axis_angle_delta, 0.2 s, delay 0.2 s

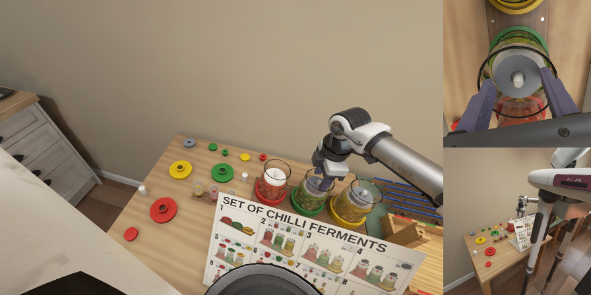R 695 -50 164, 3 -7 -100, -91 -40 0, 52. Base. Camera 239 41 672, 59 35 -73, 51 -86 0

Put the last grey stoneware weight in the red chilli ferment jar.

position: 0.0 0.0 1.5; rotation: 0.00 0.00 -1.00 0.5; gripper: 5.5
base: 0.0 0.0 0.0
